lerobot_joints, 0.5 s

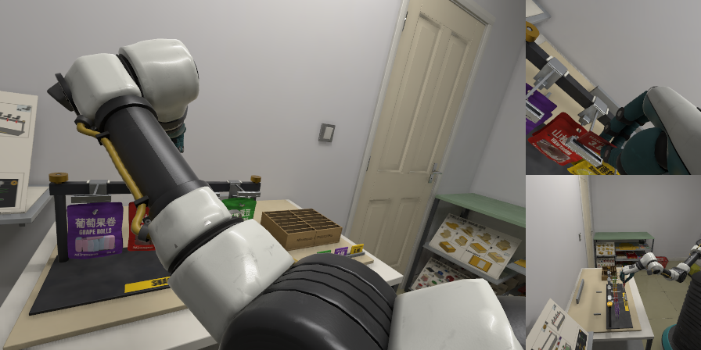R joints 57 -5 67 -31 -78 18, 693 -274 1094, 15 -25 -96, 89 -39 24, 0, tips 15 40 124, 23 53 125, 6 53 125, -11 42 56, -22 42 51. Torso joints 370. Base. Camera 280 -29 1230, 56 -80 -24, -79 -60 14
{"j1.pos": 56.6, "j2.pos": -4.8, "j3.pos": 67.3, "j4.pos": -31.0, "j5.pos": -78.2, "j6.pos": 18.0, "grip.pos": 0, "thumb_x.pos": 14.6, "thumb_y.pos": 40.2, "thumb_z.pos": 124.1, "index_x.pos": 23.4, "index_y.pos": 52.9, "index_z.pos": 125.4, "middle_x.pos": 5.6, "middle_y.pos": 53.5, "middle_z.pos": 124.9, "ring_x.pos": -10.5, "ring_y.pos": 42.5, "ring_z.pos": 56.1, "little_x.pos": -21.9, "little_y.pos": 41.9, "little_z.pos": 50.6, "t1.pos": 370.0, "forward.pos": 0.0, "left.pos": 0.0, "turn_left.pos": 0.0}

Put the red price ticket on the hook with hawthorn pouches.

{"j1.pos": 55.6, "j2.pos": -5.0, "j3.pos": 67.9, "j4.pos": -31.3, "j5.pos": -77.9, "j6.pos": 18.2, "grip.pos": 0, "thumb_x.pos": 16.9, "thumb_y.pos": 57.0, "thumb_z.pos": 117.7, "index_x.pos": 22.0, "index_y.pos": 44.3, "index_z.pos": 122.4, "middle_x.pos": 5.3, "middle_y.pos": 46.3, "middle_z.pos": 121.1, "ring_x.pos": -10.3, "ring_y.pos": 42.3, "ring_z.pos": 56.3, "little_x.pos": -21.5, "little_y.pos": 41.9, "little_z.pos": 50.6, "t1.pos": 370.0, "forward.pos": 0.1, "left.pos": 0.1, "turn_left.pos": 0.0}
